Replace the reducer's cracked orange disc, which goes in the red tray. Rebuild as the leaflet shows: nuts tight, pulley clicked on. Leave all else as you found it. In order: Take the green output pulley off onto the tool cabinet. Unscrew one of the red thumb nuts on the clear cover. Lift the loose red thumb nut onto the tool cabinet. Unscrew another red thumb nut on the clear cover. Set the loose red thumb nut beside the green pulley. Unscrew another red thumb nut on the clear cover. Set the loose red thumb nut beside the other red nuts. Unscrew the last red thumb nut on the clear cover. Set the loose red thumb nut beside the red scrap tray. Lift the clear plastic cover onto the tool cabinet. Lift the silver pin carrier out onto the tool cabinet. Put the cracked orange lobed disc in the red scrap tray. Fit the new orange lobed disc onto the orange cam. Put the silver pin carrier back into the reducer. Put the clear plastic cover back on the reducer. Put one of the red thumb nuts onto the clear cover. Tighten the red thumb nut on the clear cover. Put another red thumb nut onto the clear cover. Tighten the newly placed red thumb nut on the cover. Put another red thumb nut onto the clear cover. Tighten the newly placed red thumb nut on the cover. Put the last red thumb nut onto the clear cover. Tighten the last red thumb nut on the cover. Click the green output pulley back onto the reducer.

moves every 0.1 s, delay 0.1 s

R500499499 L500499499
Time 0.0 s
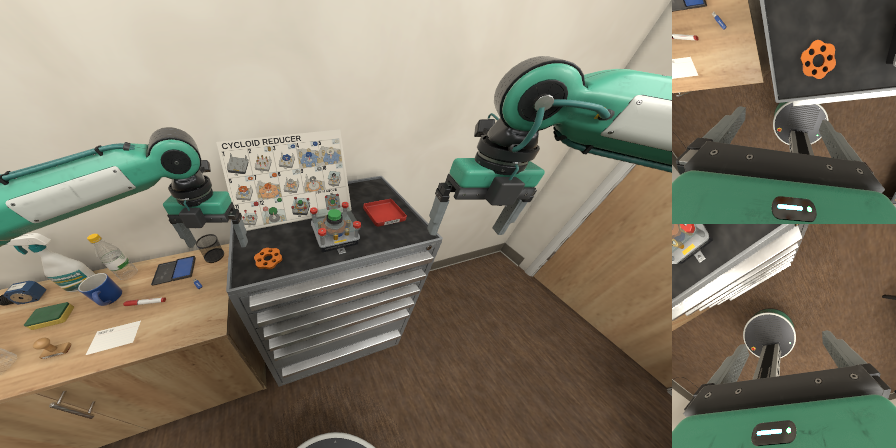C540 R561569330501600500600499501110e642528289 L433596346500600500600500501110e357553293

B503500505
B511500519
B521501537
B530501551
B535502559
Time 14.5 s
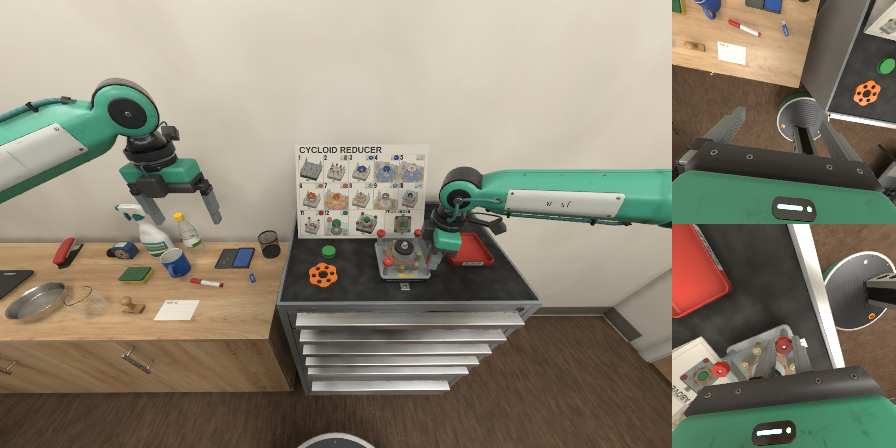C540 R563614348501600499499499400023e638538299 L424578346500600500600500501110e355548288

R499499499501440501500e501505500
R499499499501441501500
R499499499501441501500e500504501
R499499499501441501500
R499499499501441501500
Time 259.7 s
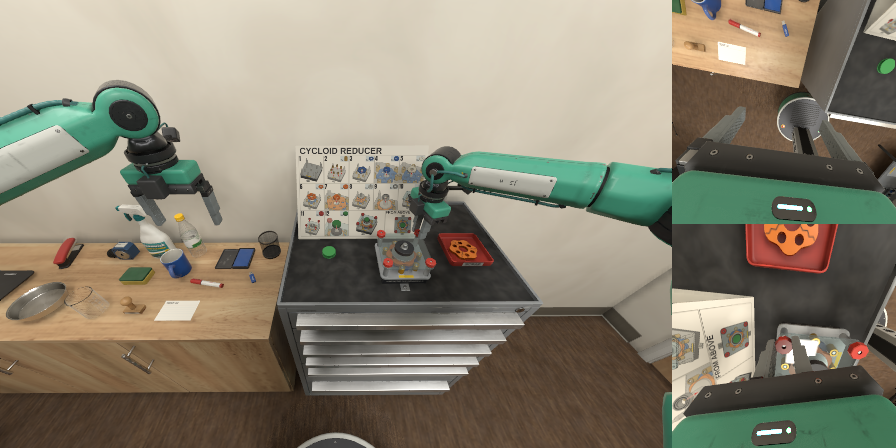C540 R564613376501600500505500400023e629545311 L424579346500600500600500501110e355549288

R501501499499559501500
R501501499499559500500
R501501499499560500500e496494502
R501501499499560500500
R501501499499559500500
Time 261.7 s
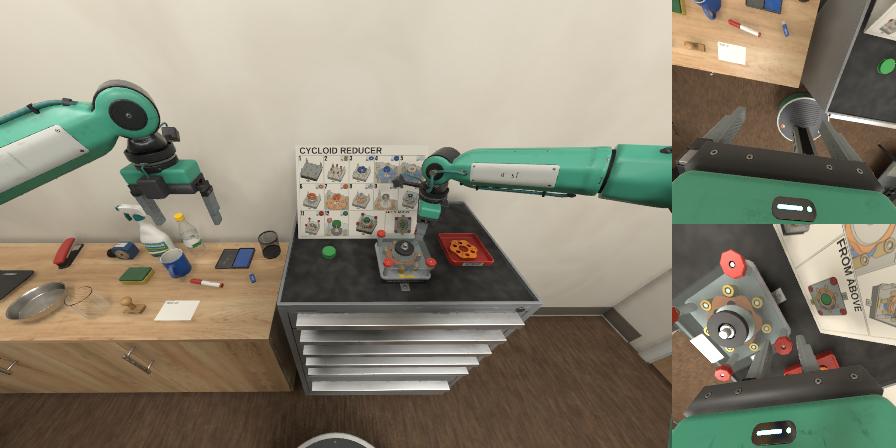C540 R564614376500600501531499595036e626535311 L424578346500600500600500501110e355549288

R500498498500496500500
R500498498500475500500
R500499498500452500500
R500500499500443500500e500506502
R501500499501441500500
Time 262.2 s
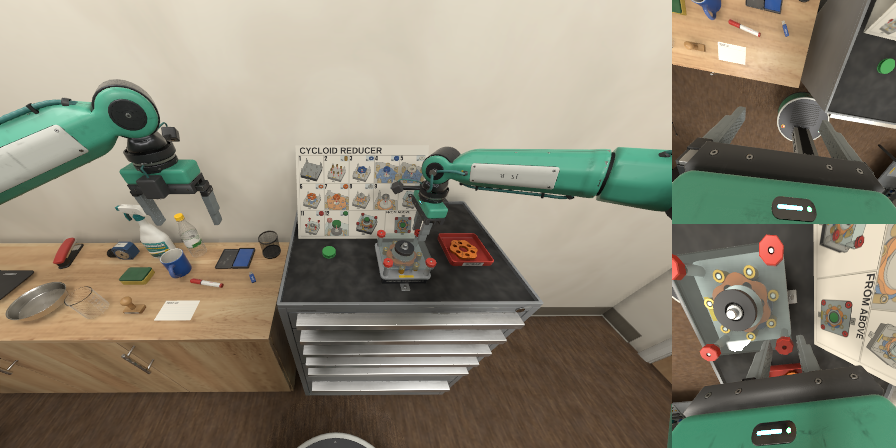C540 R564614375500600500473500596036e627537311 L424578345500600500600500501110e355549288

R500499499501441500500
R500499499501441500500
R500499499501441500500e499504502
R501499499501441499500
R500499499501441500500
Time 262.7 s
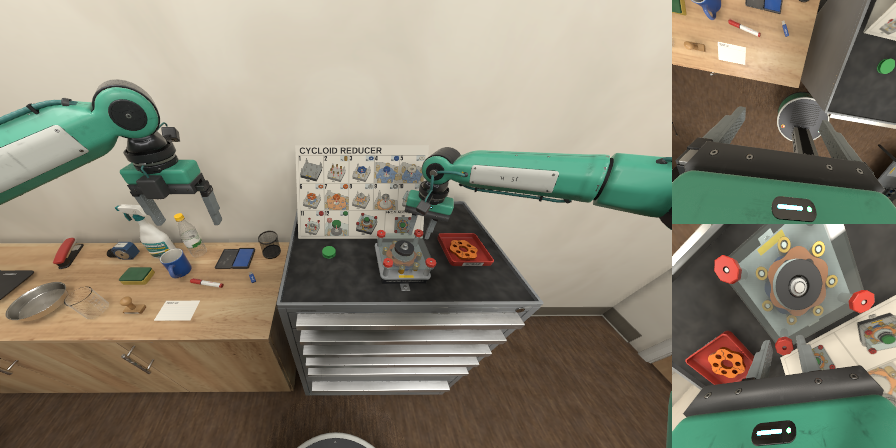C540 R564614375500600500401500517036e628540311 L424578345500600500600500501110e355549288

R500500499500441500500
R501499499500441500500e499505502
R500499499501441500500
R500499499501441500500
R501499498501440500500e499504502
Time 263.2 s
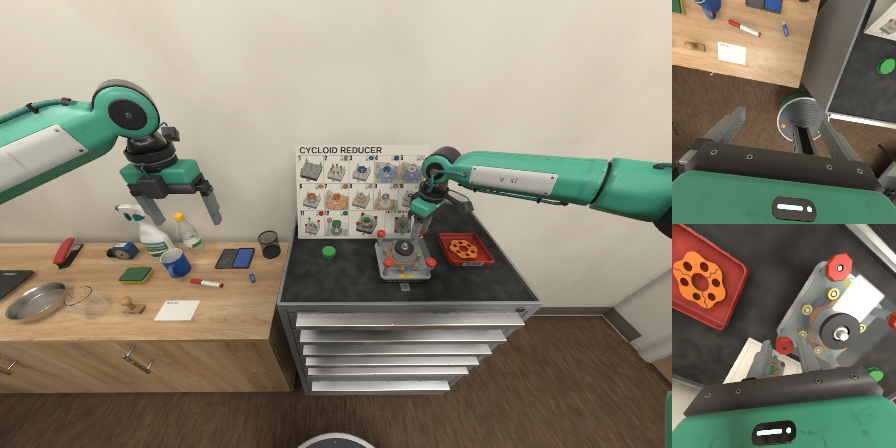C540 R564614375500600500442500418036e629544311 L424578345500600500600500501110e355549288

R501499499501441500500
R500499499501441500500
R500500499500441500500
R500499499500441500500e499505502
R501500499501441500500
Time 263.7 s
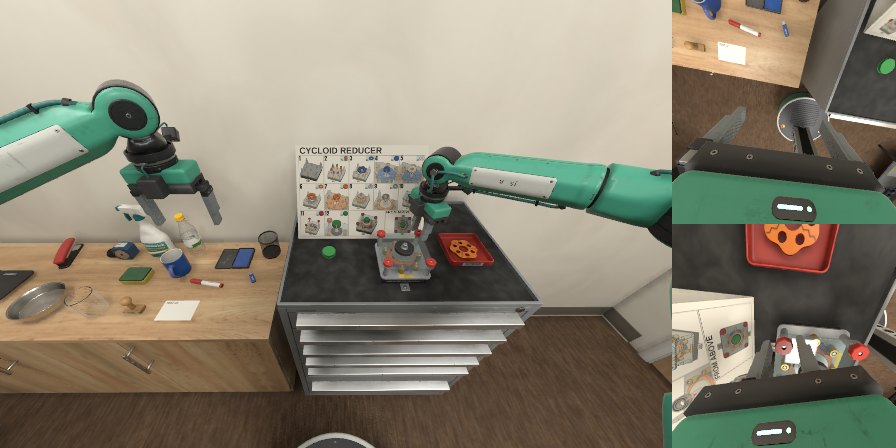C540 R564614375500600500549500413036e629546311 L424578345500600500600500501110e355549288

R500499499501441500500
R500499498501441499500e498502502
R500499499501441499500
R500499499500440500500
R500500499500444500500
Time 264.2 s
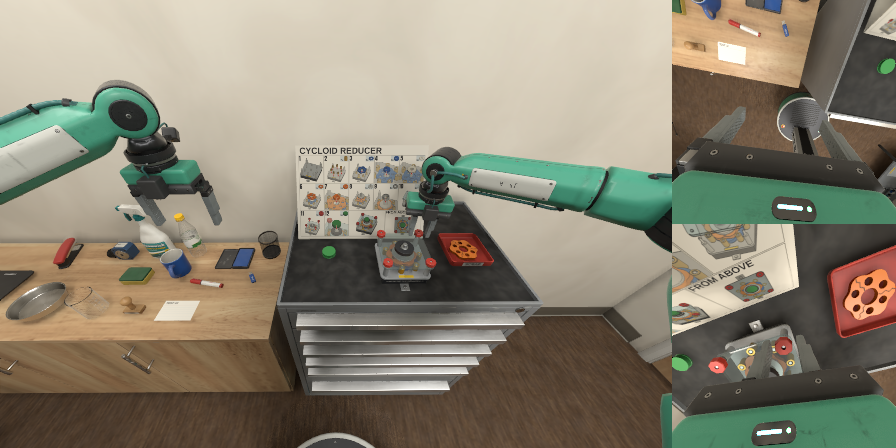C540 R564614375500600500600500506036e630549311 L424578345500600500600500501110e355549288

R501499499500460500500e498501502
R501499499500478500476
R500499499501491500500
hold
R501499499
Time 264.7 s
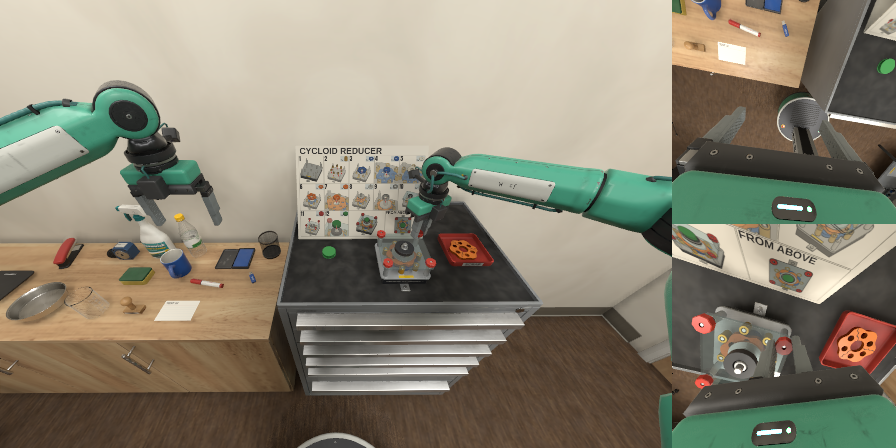C540 R564614375500600500589500545023e630549311 L424579345500600500600500501110e355549288

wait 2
R501499499500525500500
R501499499499550500500
R501499499499558500500e497497502
R501499499499559500500
R501499499499559500500e497496502
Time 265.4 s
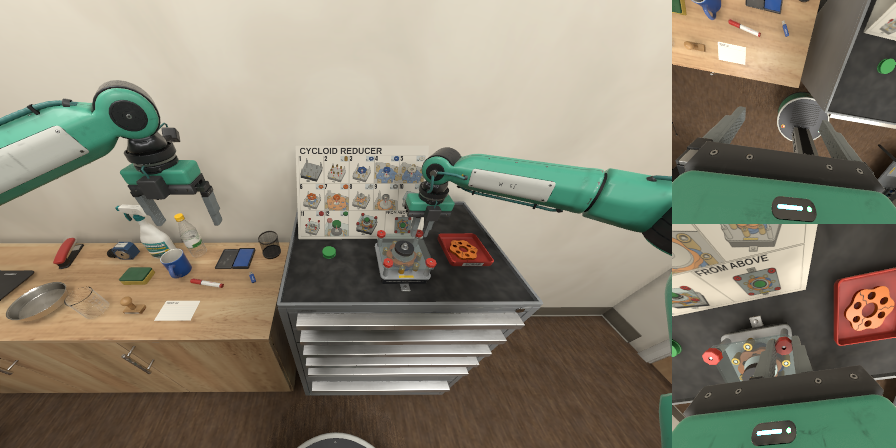C540 R564614375500600500597500477023e630548311 L424579345500600500600500501110e355549288

R501499499499559500500
R501499499499560500500
R501499499500560500500e497494501
R501499499500559500500
R501499499499559500500
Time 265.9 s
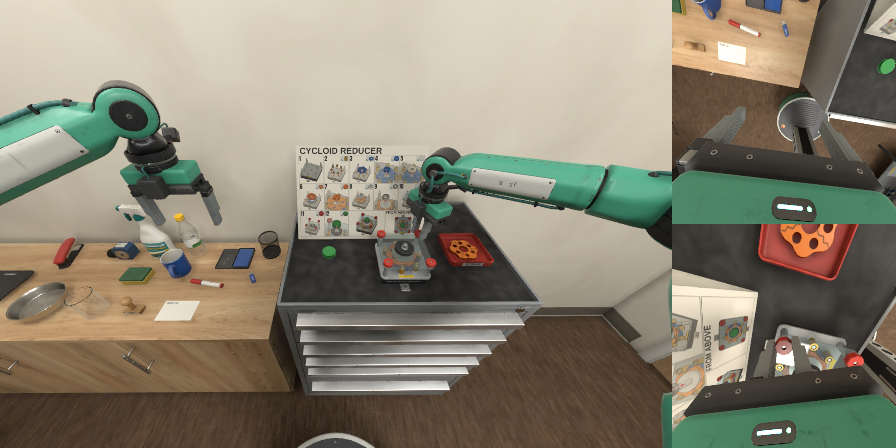C540 R564614375500600500521500402023e629545311 L424578345500600500600500501110e355549288

R501499499499559500500
R501499499499559500500e496493502
R501499499500559501500
R501499499500559501500
R501499499499560500500
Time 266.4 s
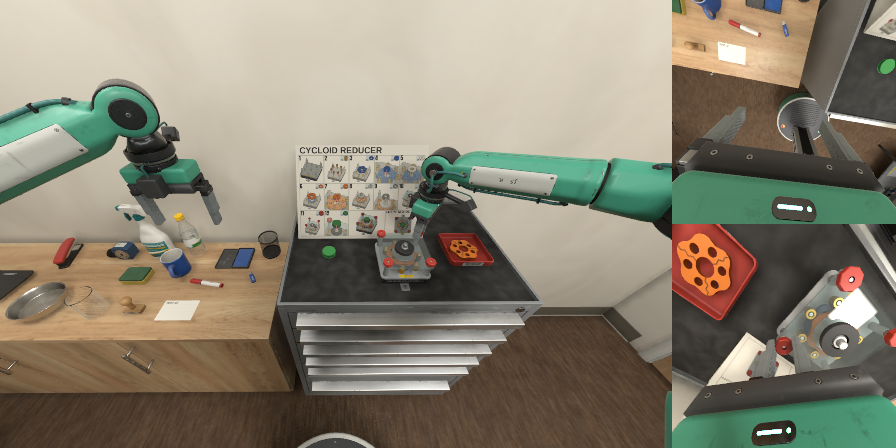C540 R564614375500600501421500438023e629543311 L424578346500600500600500501110e355549288

R501499499499560500500e496494502
R501499499499559501500
R501499499499559501500
R501499499500559500500
R501499499500559500500e496494502
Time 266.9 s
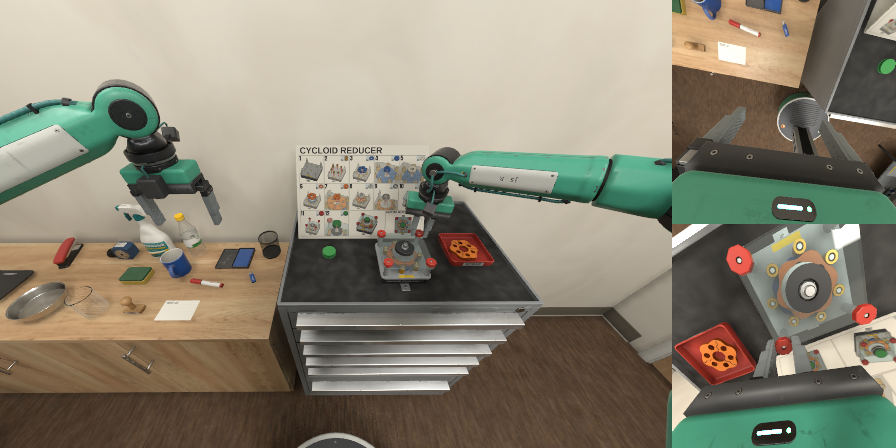C540 R564614375500600500411500545023e628540311 L424578345500600500600500501110e355549288

R501499499500559500500
R501499499499559500500e495492502
R501499499499559501500
R501499499500556500500
R501499499500540500500
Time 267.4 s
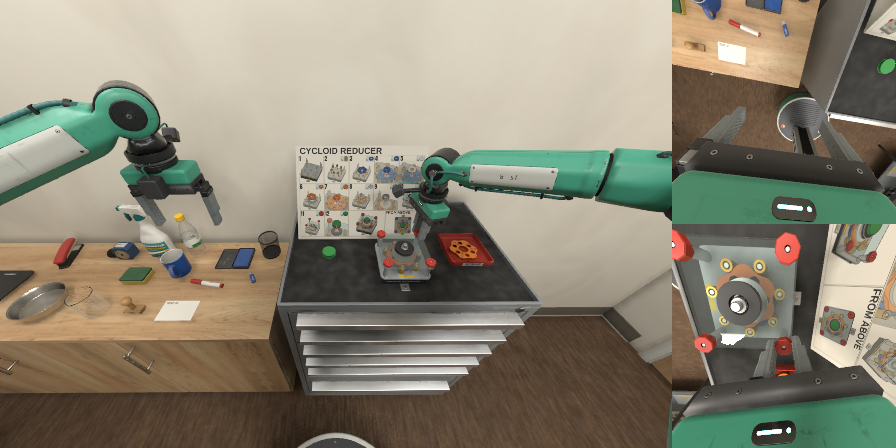C540 R564614375500600500501500600023e627537311 L424579345500600500600500501110e355549288

R501499499500522500513
R501499499500510500500
hold
hold
R500499498500495500500
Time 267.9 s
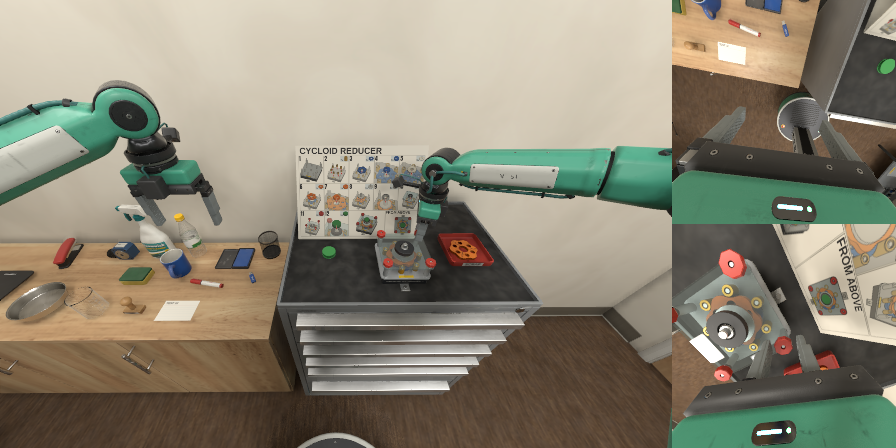C540 R564614375500600500531500595036e626536311 L424579345500600500600500501110e355549288

R500499498500475500500
R500499499500453500500e499504502
R500500499500443500500
R500500499501441500500
R501499499501440500500
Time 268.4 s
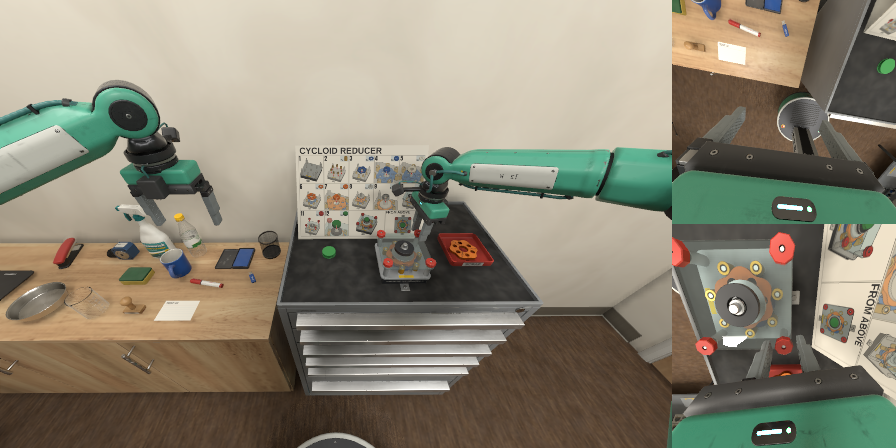C540 R564614375500600500462500593036e627539311 L424578345500600500600500501110e355549288

R501499499501441500500e499504502
R500499499501441500500
R500499498501441500500
R500499498501441499500
R500499499501441500500
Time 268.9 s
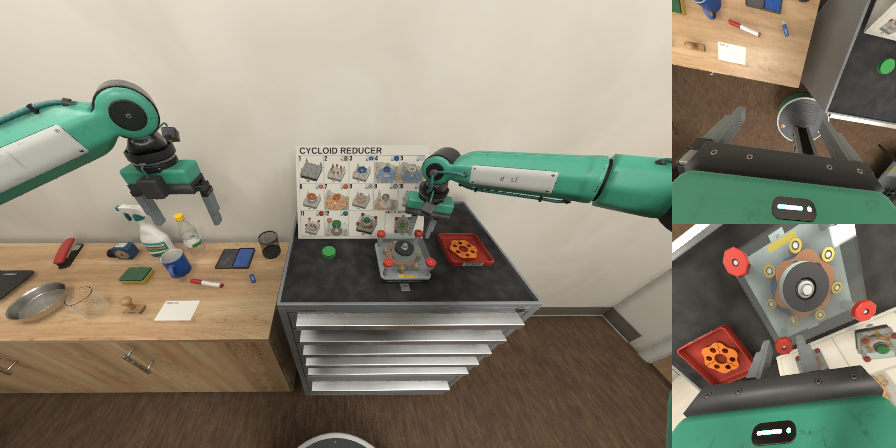C540 R564614375500600500400500506036e628542311 L424578345500600500600500501110e355549288

R500500499500441500500e499505502
R501499499500441500500
R501499499501440500500
R501499499501441500500e499504502
R500499499501441500500
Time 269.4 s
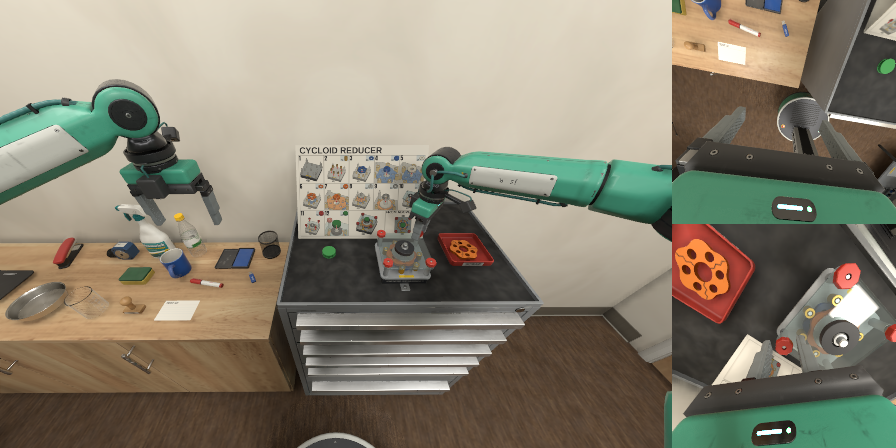C540 R564614375500600500452500412036e629544311 L424578345500600500600500501110e355548288

R500499499501441500500
R500500498500441500500
R500499499500441500500e498502502
R500499499501441500500
R500498499501441500500
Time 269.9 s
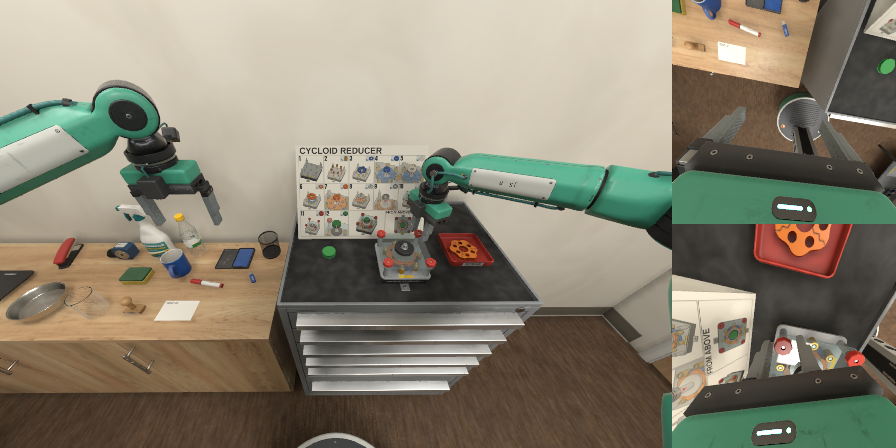C540 R564614375500600500558500419036e629546311 L424578345500600500600500501110e355549288

R501500499501441499500
R501499499501441500500e498502502
R500500498500441500500
R500499499500444500500
R500499499501460500500
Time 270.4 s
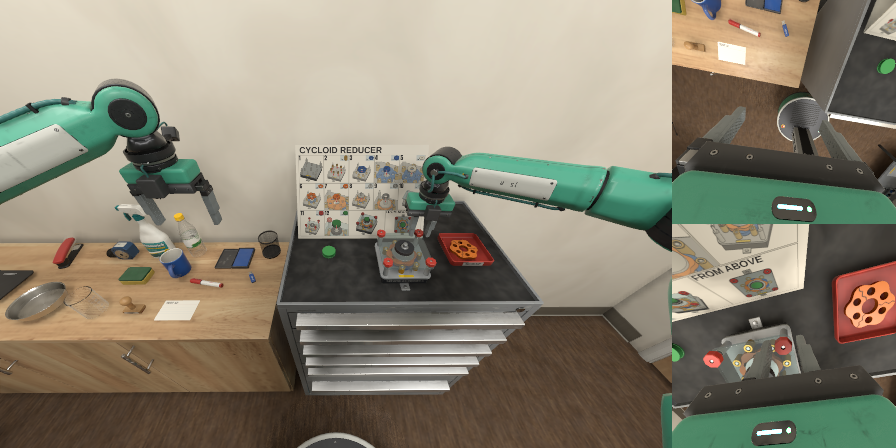C540 R564614375500600500599500516036e630549311 L424578345500600500600500501110e355548288

R500499499501478500476
R500499499500490499500
hold
hold
hold
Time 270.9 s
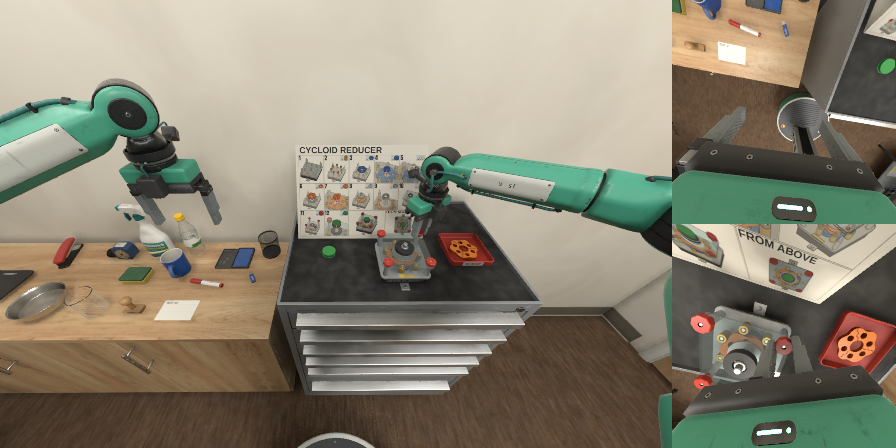C540 R564614375500600500589500546023e630549311 L424578345500600500600500501110e355548288

R501499499
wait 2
R501499499500525500500e499498501
R501499499500550500500
R501499499500559500500e498496501
R501499499500560501500
R501499499500559501500e498496501
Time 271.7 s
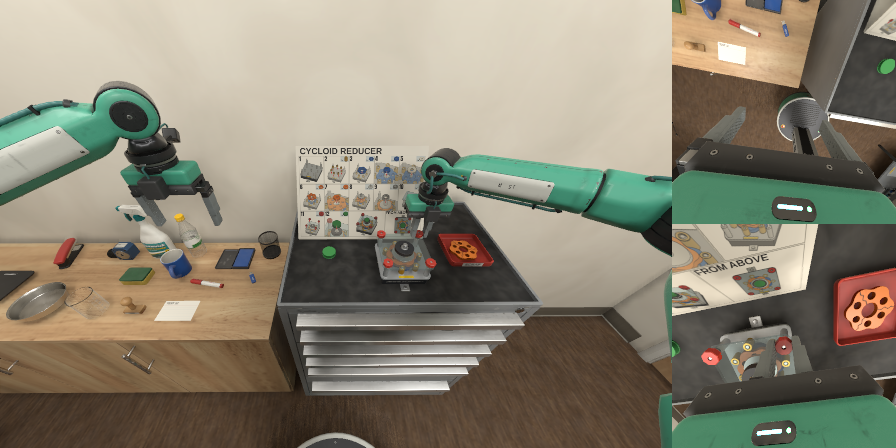C540 R564614375501600500597500477023e630548311 L424579345500600500600500501110e355549288

R501499499499559501500
R501499499499560501500
R501499499500560501500e498496501
R501499499500559500500
R501499499500559500500
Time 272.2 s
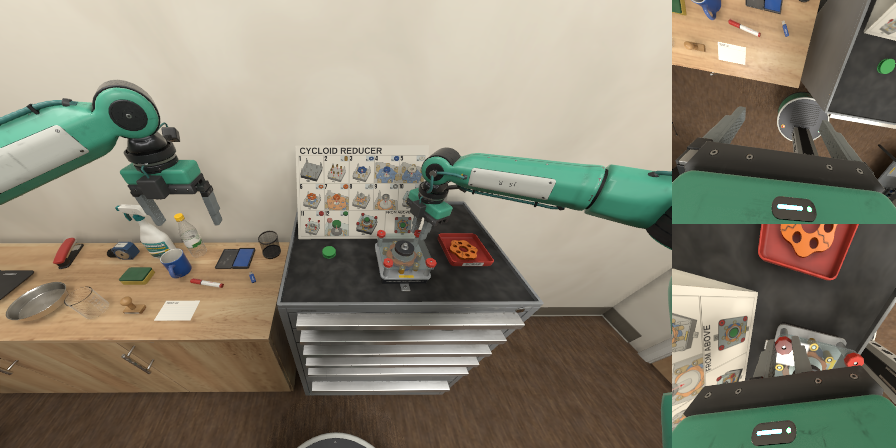C540 R564614375500600500521500402023e629546311 L424579345500600500600500501110e355549288

R501499499499559500500e498497501
R501499499499559500500
R501499499499559500500e497494501
R501499498499560500500
R501499498499560500500
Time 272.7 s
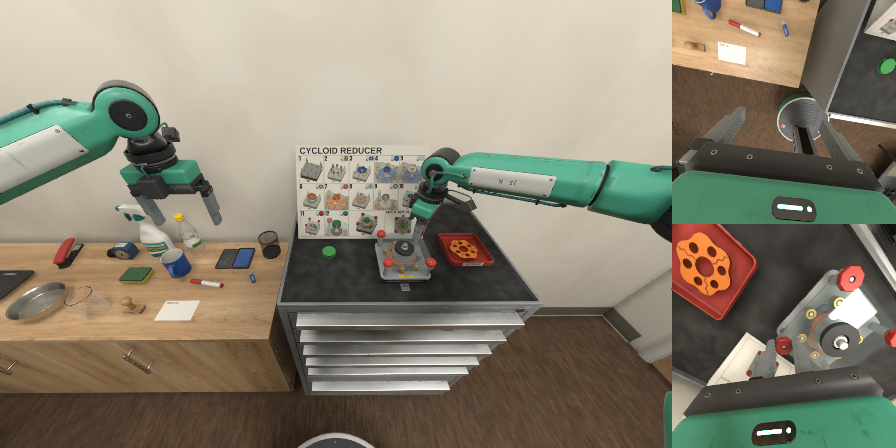C540 R564614376500600500421501438023e629543311 L424578345500600500600500501110e355549288

R501499498499559501500
R501499498499559501500e496494502
R501499498499559501500
R501499498499559500500
R501499498499559500500
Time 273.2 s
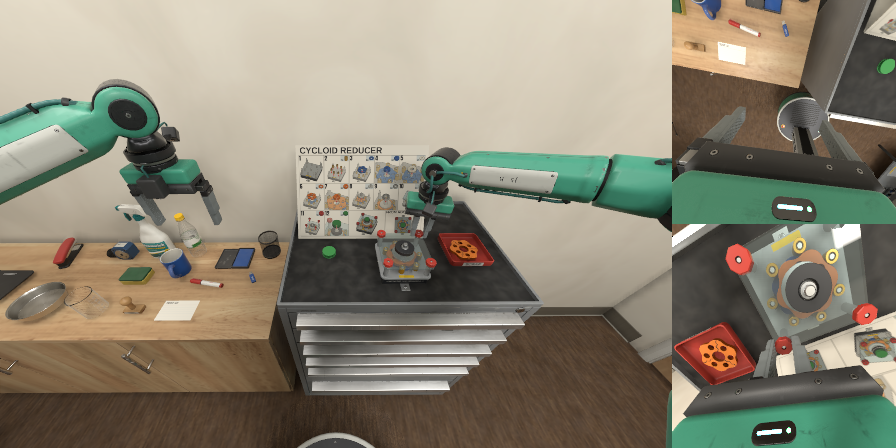C540 R564614375500600500410500545023e628540311 L424578345500600500600500501110e355549288

R500499498499559500500e495492502
R500499498499559500500
R500499499499559501500
R500499499499556501500
R501499499500540500500
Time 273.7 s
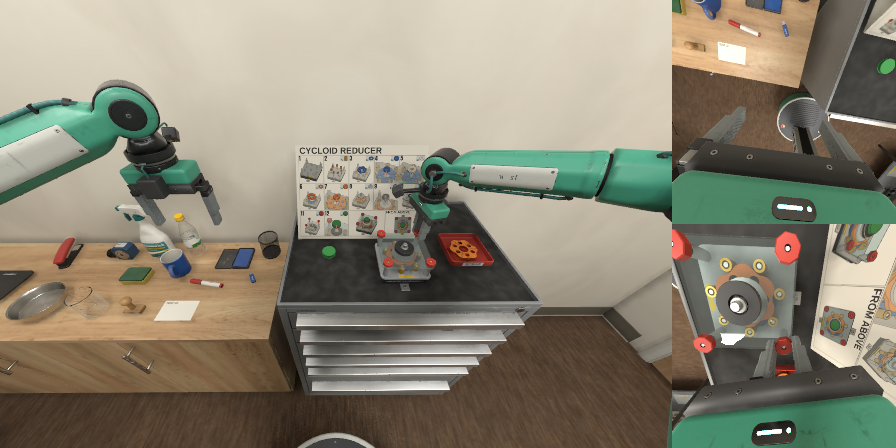C540 R564614375500600500501500600023e627537311 L424578345500600500600500501110e355549288

R501499499500522500513
R501499499500510500500
hold
hold
R500499498500496500500
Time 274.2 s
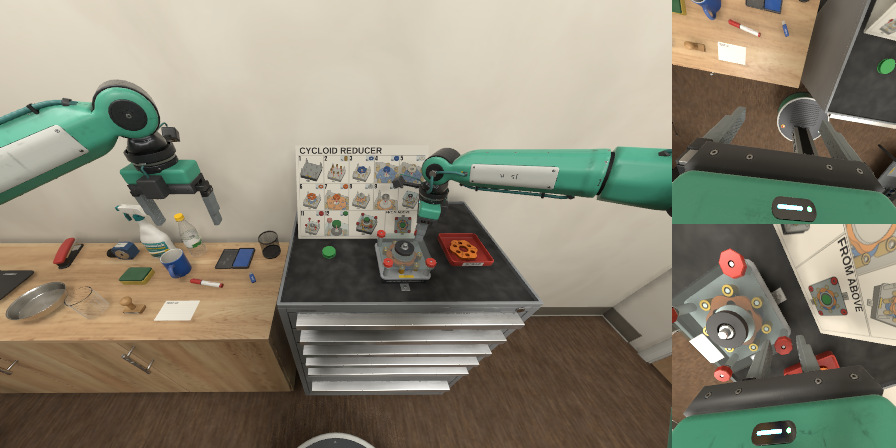C540 R564614375500600500531500595036e627536311 L424578345500600500600500501110e355549288

R500499498500475500500e498501502
R500499499500452500500
R500499499500443500500
R501500499501441500500
R501499499501441500500e500506502
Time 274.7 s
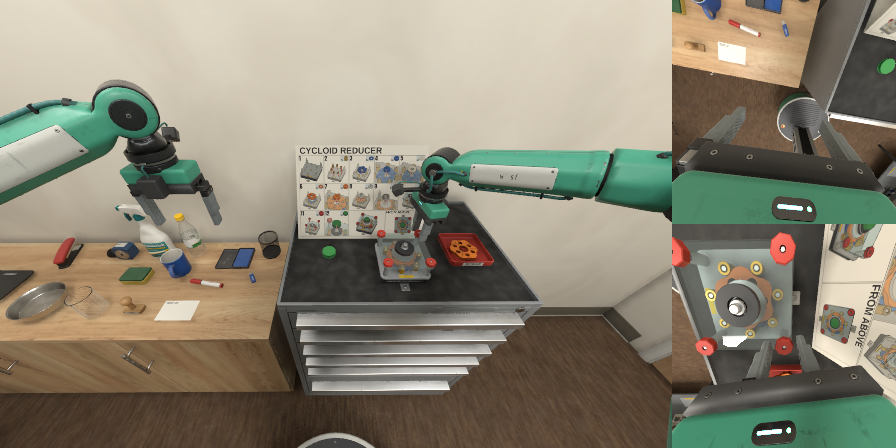C540 R564614375500600500462500593036e628539311 L424578345500600500600500501110e355549288

R500499499501441500500
R499499499501441500500
R500500499501441500500e499505502
R500499499501440500500
R501499499501441500500
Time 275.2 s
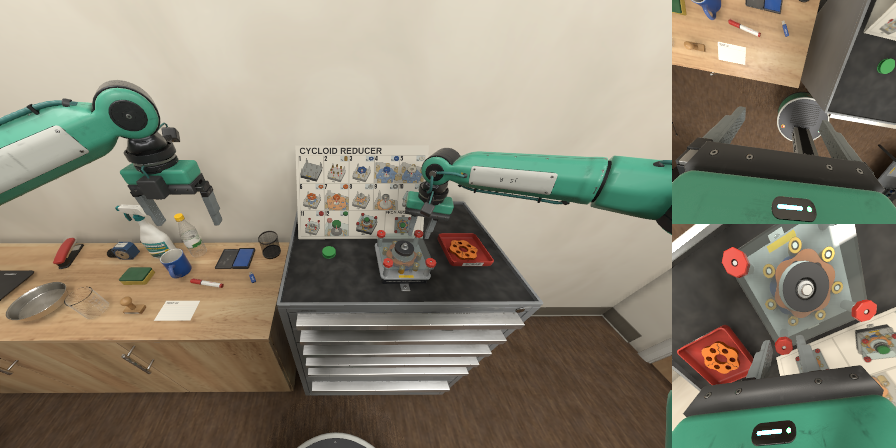C540 R564614375500600500400500506036e628542311 L424578345500600500600500501110e355549288

R501500498500441500500
R500499499501441500500e499504502
R500499499501441500500
R500499499501441499500
R501499499501441500500
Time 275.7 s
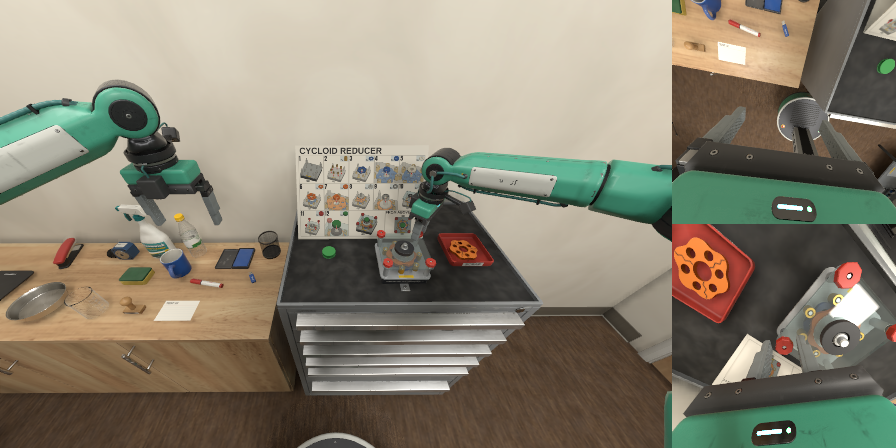C540 R564614375500600500452500412036e629545311 L424579345500600500600500501110e355549288

R501499499500442500500e500505501
R501499498500448500500
R500499498500458500500
R500500499501475500500
R500499500501490500476
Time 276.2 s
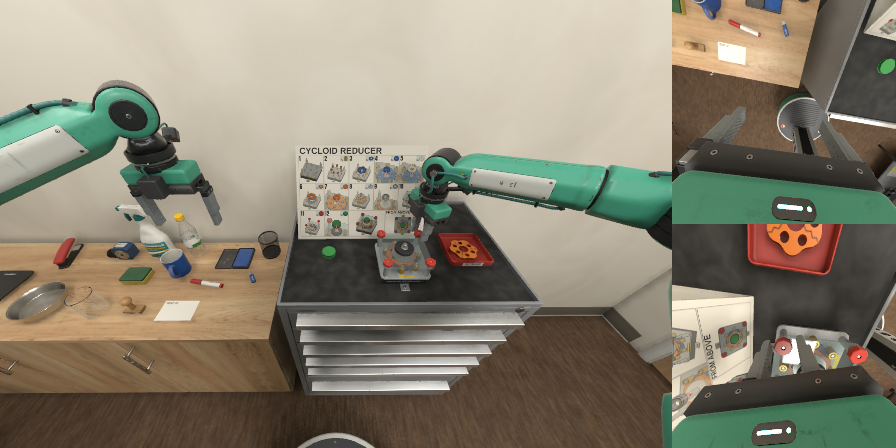C540 R564614375500600500541500409036e630547311 L424579345500600500600500501110e355549288

R500499499
hold
hold
R500499498500504500500e497497502
R500499498499522500500e497497502
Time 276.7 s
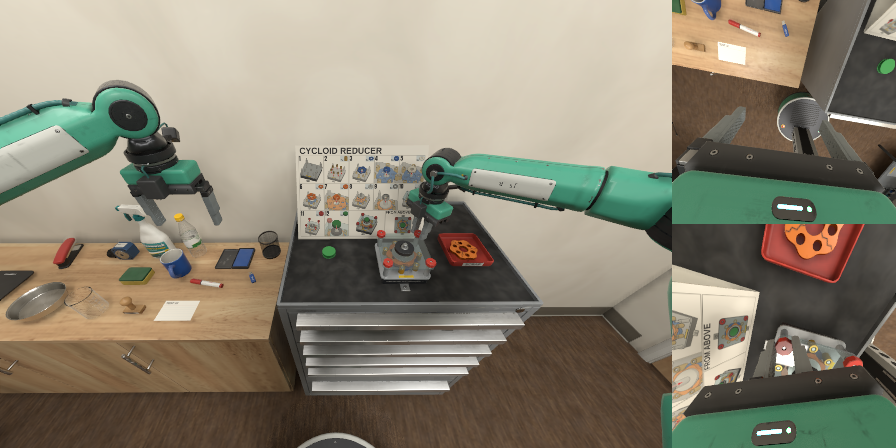C540 R564614375500600500545500411023e629547311 L424579345500600500600500501110e355549288

R500499498499541500500
R500499498499550500500e497497502
R500499499499552500500
R500499499499552500500
R500499499500552501500e497497502
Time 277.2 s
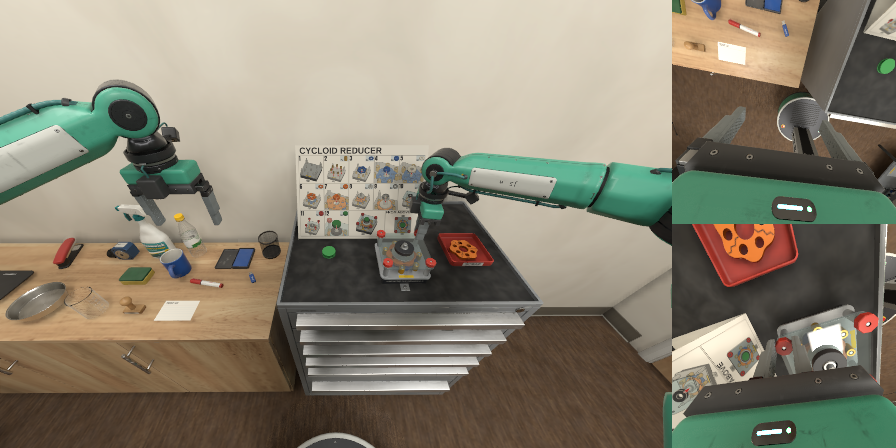C540 R564614375501600500466500406023e629545311 L424578345500600500600500501110e355549288

R500499499500552501500
R500499499499551501500
R500499499499551501500e496494502
R500499499500552500500
R500499500500552500500
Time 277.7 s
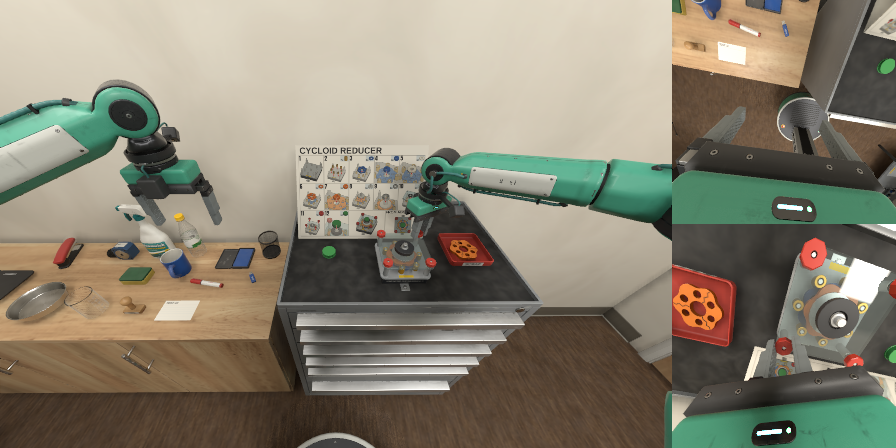C540 R564614375500600500403500476023e628542311 L424578346500600500600500501110e355549288

R501499500500552500500
R501499500500552501500
R501499500500552501500e497495501
R501499500500552500500
R501499499500548500500
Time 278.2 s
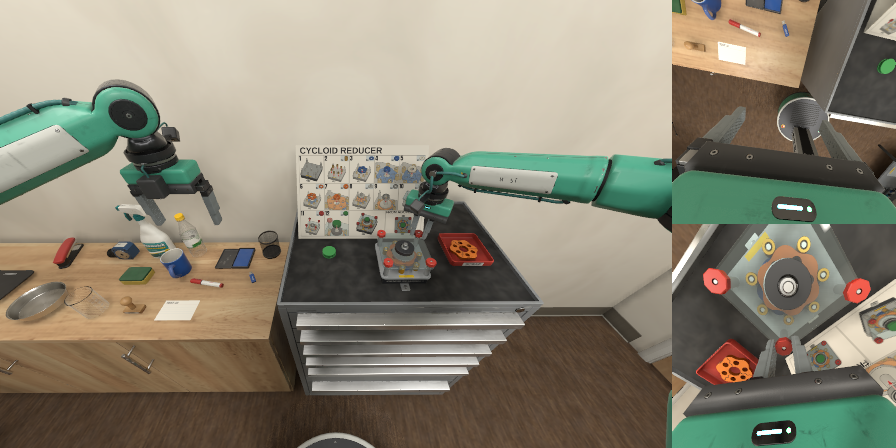C540 R564614375500600500426500567023e627539311 L424578346500600500600500501110e355549288

R501499499500531500500
hold
hold
hold
R501499499500501500510
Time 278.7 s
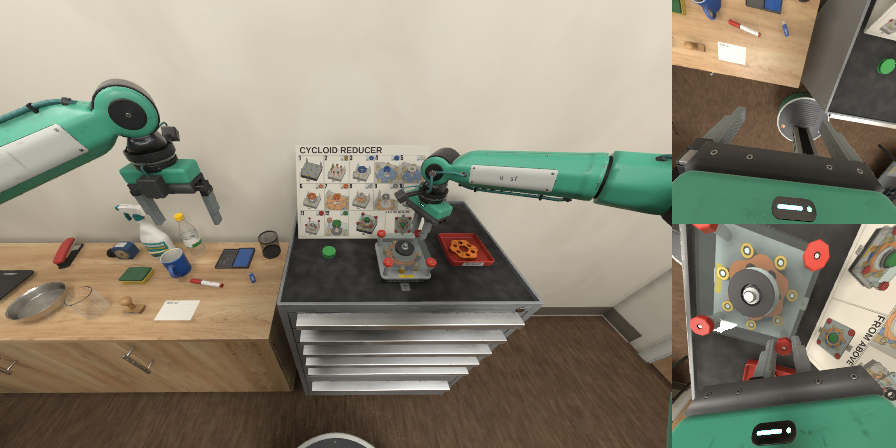C540 R564614375500600500454500589023e627539311 L424578345500600500600500501110e355548288

R501499499500501500508
hold
R501497499
R501489499500499500500
R499482499500497500500
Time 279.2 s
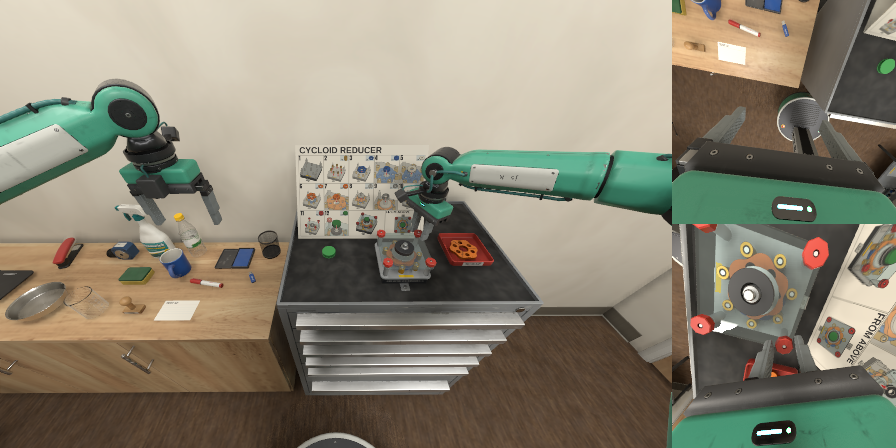C540 R564612375500600500455500589031e627538311 L424578345500600500600500501110e355548288

R492481499500493500500
R483484499500488500525e488492508
R469491498500482500500e480493514
R456497498500477500500
R447501498500473500500
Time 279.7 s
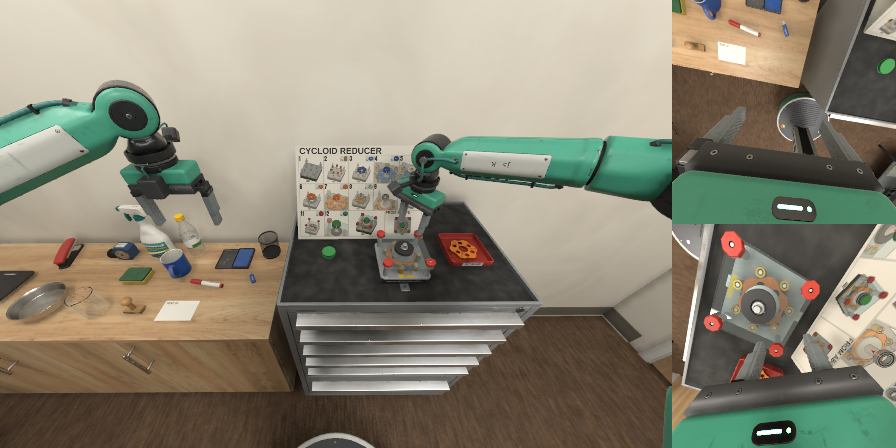C540 R551606375500600500432500573056e619535316 L424578346500600500600500501110e355549288

R443503498500471500500
R443506497500471501500
R444508497501471501500
R445511498501470501500e456509521
R446515498500471500500e454511519
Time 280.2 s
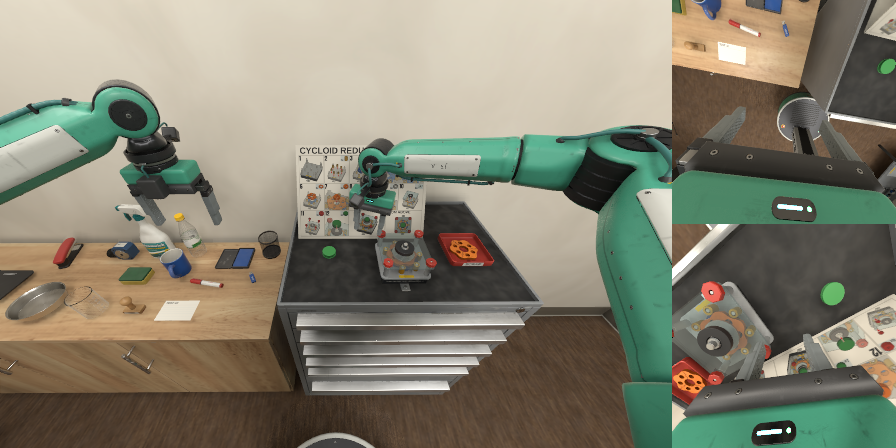C540 R520610375500600500403500526056e598538328 L424578345500600500600500501110e355549288

R451518498500473501500e458515516
R457520497501475501500
R468521498501479501500
R479522498501483501500
R490519499501489501500
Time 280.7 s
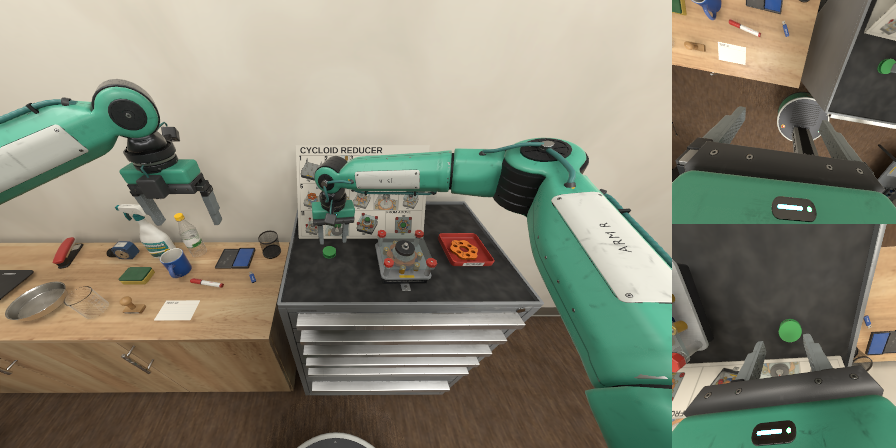C540 R499622375500600500402500482056e580546335 L424578345500600500600500501110e355548288

R497514499501494500500
R501508499500498500500
hold
R501500499
hold
hold
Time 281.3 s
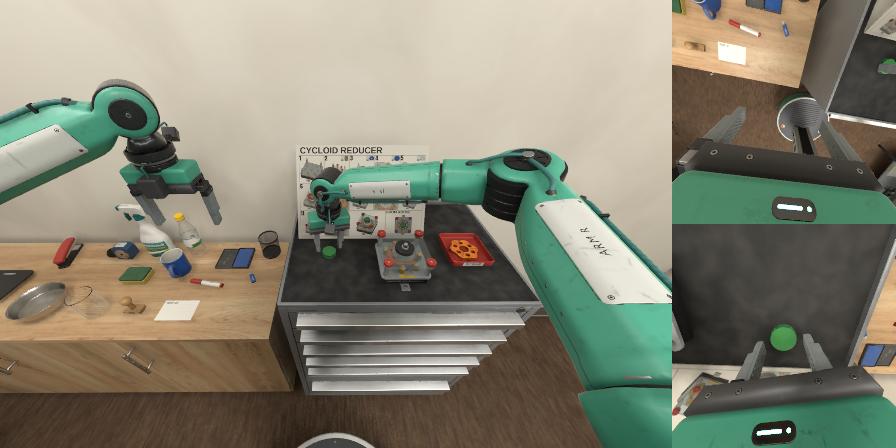C540 R498626375500600500403500477056e578549335 L424578345500600500600500501110e355548288

hold
hold
hold
R502499499
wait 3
R502505499
R502511499
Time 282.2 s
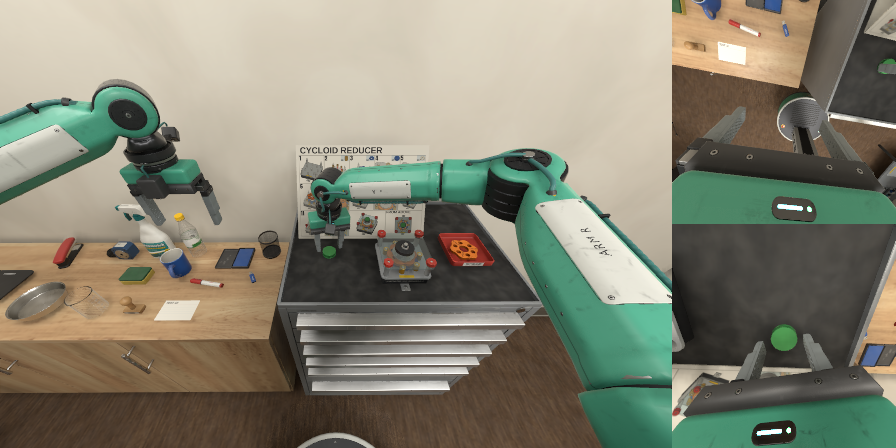C540 R498627375500600500403500477056e579549335 L424578345500600500600500501110e355548288

R502512499
R501509499
R501505499
R501502498
hold
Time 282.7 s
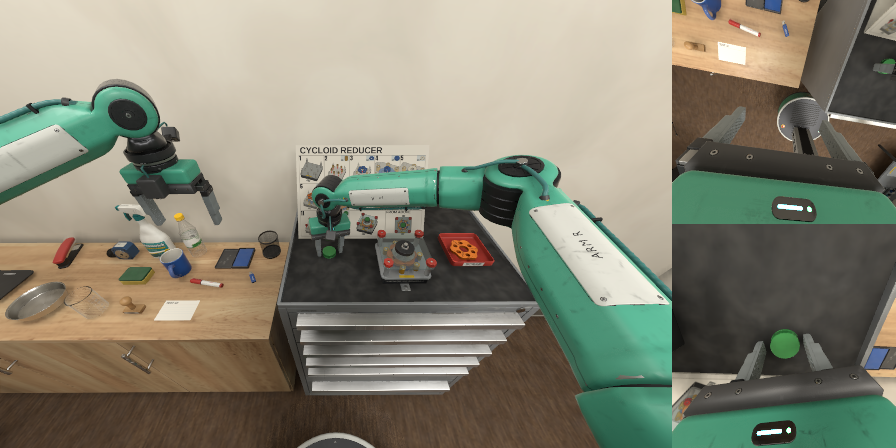C540 R498632375500600500403500477056e578552336 L424578345500600500600500501110e355549288

R501500499
R501500499500500500474
R501499499
hold
hold
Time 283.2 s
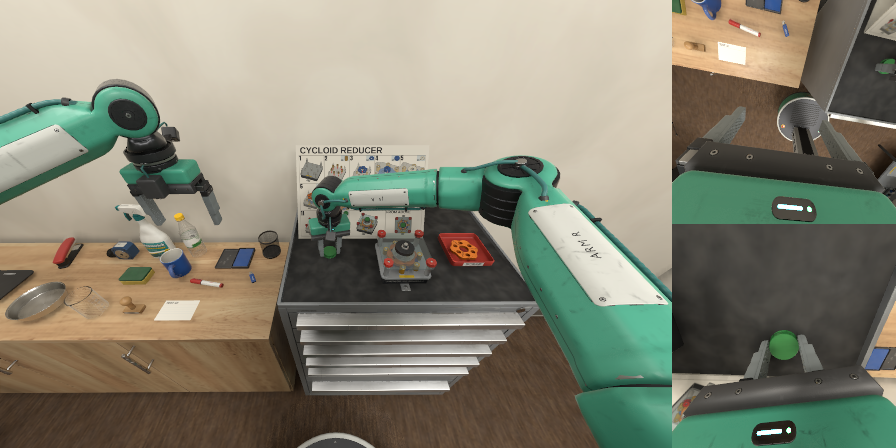C540 R498632375500600500403500477040e578552336 L424578345500600500600500501110e355549288

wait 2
R504490498500495500500
R509479497501490500500
R522471494501481501500
R535467491500472501500
R546465489500467500500
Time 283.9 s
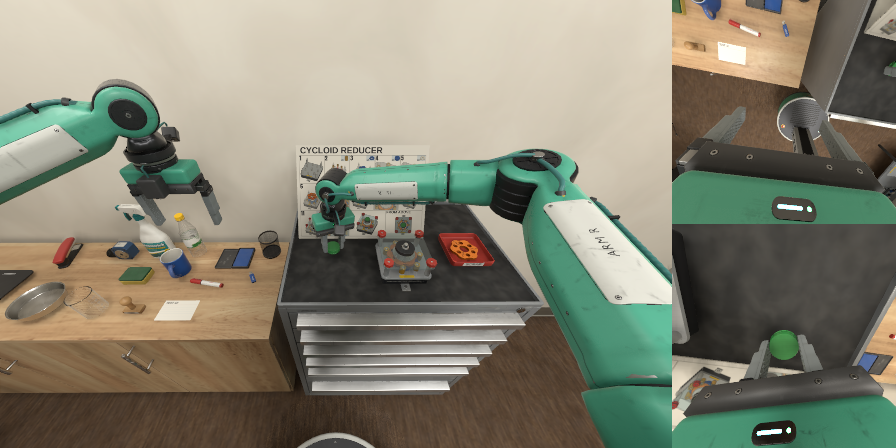C540 R505623373500600501410500456040e589546333 L424578345500600500600500501110e355548288

R551466487500464500500
R554468486500462500500e549486478
R556471485500462499500
R557475485500463499500
R555481486500465500500
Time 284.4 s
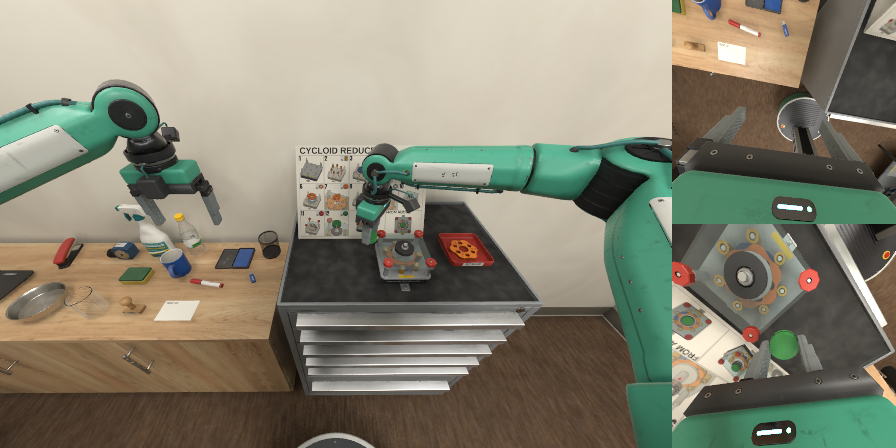C540 R532606366500600501459501409040e616540320 L424578345500600500600500501110e355549288

R546490488500471500500
R534499491500479499500
R519508495500487499500
R507512498500493500500
R501508499
